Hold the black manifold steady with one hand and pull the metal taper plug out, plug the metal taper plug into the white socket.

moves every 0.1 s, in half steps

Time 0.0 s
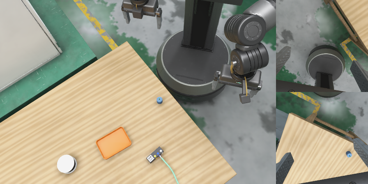C566 R480702404500600500596500471110e462608467 L554713337500600501404499529110e597639383

hold
R500504500 L500504500
R500516500e500516500 L500516500e500516500
R500532500e500534500 L500534500e500534500
R500548500e499546499 L500548500e501548499
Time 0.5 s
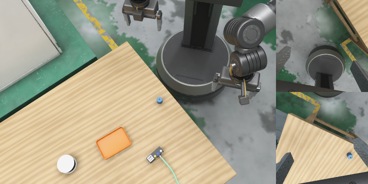C566 R480706404500600500596500471110e462611467 L554717337500600501404499529110e598642383

R500554500e499548496 L500554500e504550496
R500554500e499546496 L500552500e503548497
R500548500e499546499 L500548500e501546499
R500544500e500544500 L500544500e500544500
R501542501e500544500 L500542500e500544500
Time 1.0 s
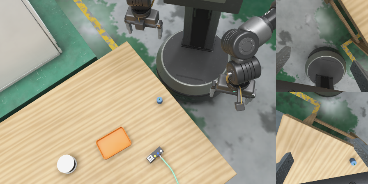C566 R480719404500600500596500471110e462623466 L554730337499600501404499529110e598654382

R501542501e501544501 L500542500e500544500
R500542500e500544503 L500542500e499544501
R500534500e503542506 L501534501e497540506
R500520500e504530507 L501520501e497526506
hold
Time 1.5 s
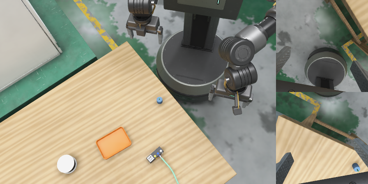C566 R480727404500600500596500471110e462633467 L554738337500600501404499529110e598664383

hold
hold
hold
L499500499
R499502493500502500500 L496498498500500503488
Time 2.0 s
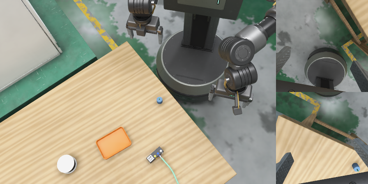C566 R480727404500600500596500471110e462633467 L554738337499600501404499529110e597664383

R498508472500506497500e482516468 L488494492498498507500
R500516446502516490500e462532440 L479492484497494514478
R499524422504534480500e433556418 L474492478496490522500
R501526409505548473500e419574411 L471492477496488531487
R503526405506558468500 L471488477496486537500
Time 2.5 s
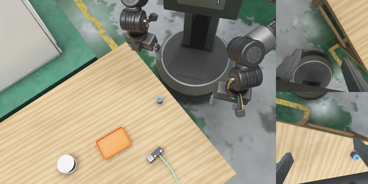C566 R480731387514599501585488448110e451643452 L548736333482598497404483522073e604666381

R504524404507560466500 L468482477494486541487
R504524404507562466500 L467482476494486544500
R503524402504560466500 L466482474494484544488
R502526401504562466500 L466482474494484544500
R502524401504562466500 L466480474492484542487
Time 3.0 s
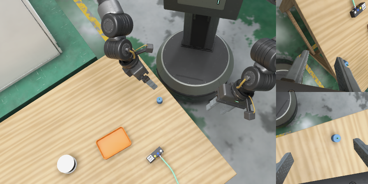C566 R481737363541591492540474412110e438663436 L540731326450586487414451512041e622676376

R502522401506562465500 L467478476491484543500e565564482
R500520400504562466500 L469478475492484545493e559576479
R500522397504562466500 L469480475492484545500e549588477
R500522397504560466500 L469480472494484544500e538598476
R498522397506562465500 L469478475494484544500e529604479
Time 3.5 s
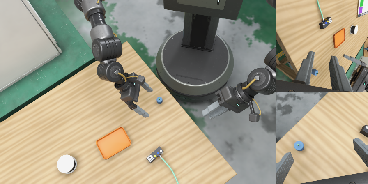C566 R481743338556578471483477404110e432682426 L532726320425561473436423505028e635694371

R496520398504562466500 L470478473494484544500e523600484
R498520397504562466500 L473478473492486542500e516596488
R498518397504560466500 L474478475492486542500e512588492
R496520395504560466500 L477478478493486539500e503578494
R496520401503554470500 L477482481496488534500e497568494
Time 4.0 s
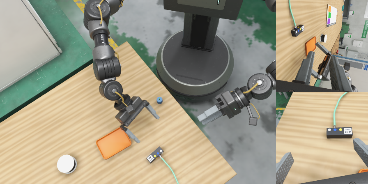C566 R479749312555564446433495426110e435700417 L526720313414531460465406503028e638716368

R497516414501538480500 L477482481495490527500e487554495
R499510433499522490500 L479486484496494520500e485536495
R502506463499510496500 L489492491e489520497
R503500486 Le493512498
L499498501
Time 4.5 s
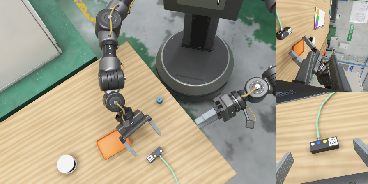C566 R479751301551560439423501436110e445708410 L523718310412520457476403504028e636725367

hold
hold
hold
R501498499
hold
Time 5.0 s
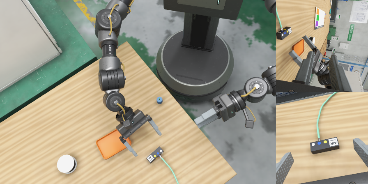C566 R479751301551560439423500436110e445707410 L522718310412520457476403504028e635725367

R501498499
hold
hold
hold
R506518492
R514538482500500500476
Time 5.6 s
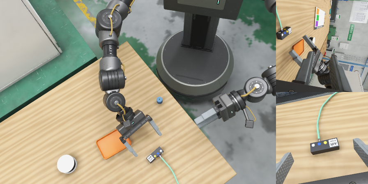C566 R479752301551560439423500436110e446708409 L522718311412520457476403504028e635725367

R521554473
R524556470
R522546474499500501500
R516532479
R508516488
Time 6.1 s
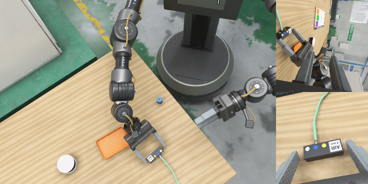C566 R484764294551560439423500436086e460718403 L522718310412520457476403504028e635725367

hold
hold
R500498500500500500460
R500498500500500500460
R501500501500500500460
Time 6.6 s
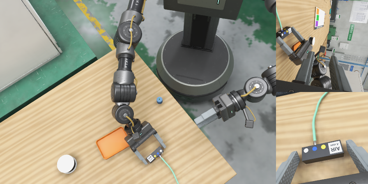C566 R485764294551560439423500436082e462719403 L522718310412520457476403504028e635725367

R499500501500500500460
R499500501500500500460
R500500500500500500490
R503500500500500500490
R500500500500500500490
R500500500
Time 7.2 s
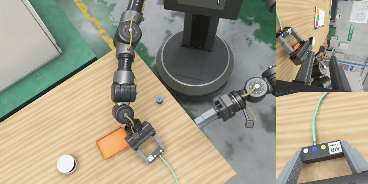C566 R485764294551560439423500436069e462719403 L522718310412520457476403504028e635725367

hold
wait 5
R499500501
hold
hold
hold
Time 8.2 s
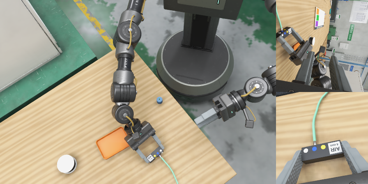C566 R485764294551560439423500436069e461719403 L522718310412520457476403504028e635725367

R500476503 L494510497
R501452504499502501500 L486522494e480528496
R500432503490510507500 L478532491e468542494
R501428504481518512500 L471536489e463546496
R504422510477522516500 L463540483e458540495
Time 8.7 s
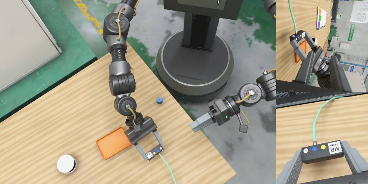C566 R485752294542557430418490443069e452710406 L518725308412521457476403504028e631732366

R508420517475524517500 L458538481e456526494
R513428523475524514500 L460532480
R516438529477522513500 L464524481
R517450528483516511500 L467516484
R514464525488512508500 L474508489
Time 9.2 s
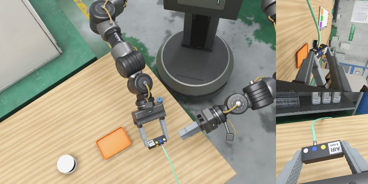C566 R488736300522547414412471462069e441699413 L508731303412520457476403504028e620736365

R508482515494506505500 L486504494
hold
hold
hold
hold
L480504493500498500500
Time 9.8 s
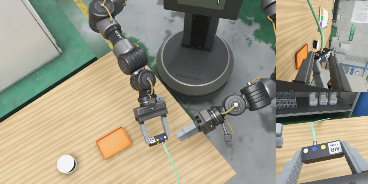C566 R489734302520545413412469464069e440698414 L507732303412520457476403504028e618736365

L460508485
L442512478
L440512473499500499490
L449510476
R501498501 L463506483
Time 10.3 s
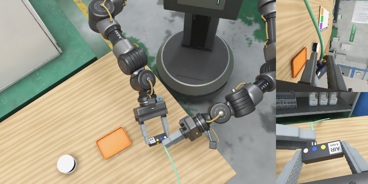C566 R489734302520545413412469464069e441698414 L494734297412521456475403504018e604735364

L482504492
L494502497
hold
L500500500500500500482
hold
hold
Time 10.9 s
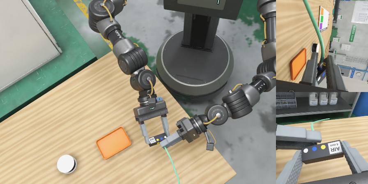C566 R489734302520545413412469464069e440698414 L492735296412521456475403504008e601735364

hold
hold
hold
L503498494
L506498489
L509496483
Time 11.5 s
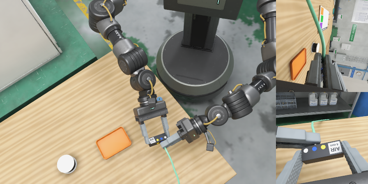C566 R489734301520545413412469464069e441698414 L492735296412521457475403504006e601734364

L509496481
L511496479
L509496481
hold
hold
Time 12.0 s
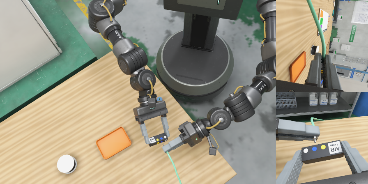C566 R489734302520545413412469464069e440698414 L494734292412521456475403504006e600733364

hold
L508502503
L515506508
L519506512
L515506513e524508500
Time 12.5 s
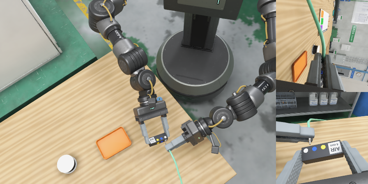C566 R489734302520545413412469464069e440698414 L497735294413521456475403504006e603734364

L507504510e517502501
L500502508
L495502510
L495502510
L494502511
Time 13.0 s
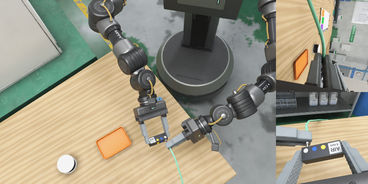C566 R489735302520546413412469464069e440697414 L497736296413521456475403504006e605735364

L492504512
L489506515503504500500
L486510518
L485510519503506500500
L486508521
